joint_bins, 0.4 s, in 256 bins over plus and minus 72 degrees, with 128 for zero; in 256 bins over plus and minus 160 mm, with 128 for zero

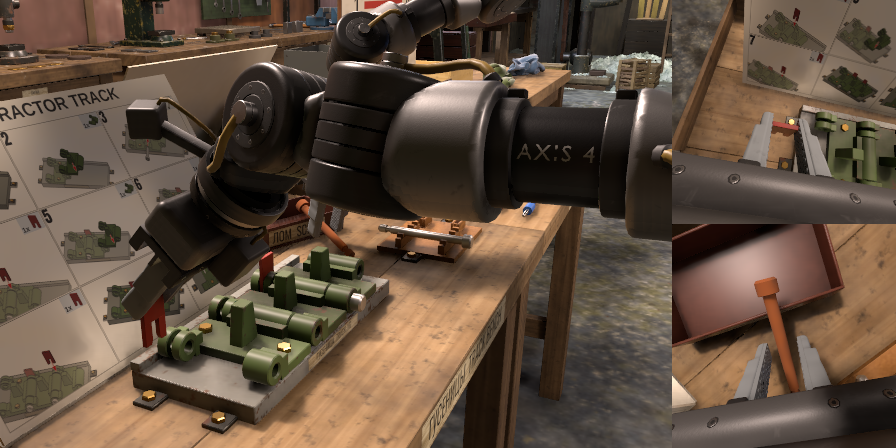R joints 32 36 -58 74 -53 -54 148, 494 -378 35, 20 -25 -95, -78 -62 0, 30. L joints 18 9 -29 83 -17 -51 26, 607 93 135, 61 -27 -74, -40 -92 0, 25. Torso joints 944. Base. Camera 427 618 380, 5 -94 -33, -100 -5 0

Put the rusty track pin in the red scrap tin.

128 128 128 128 129 128 127 70 128 128 128 128 128 128 128 23 128 128 128 128
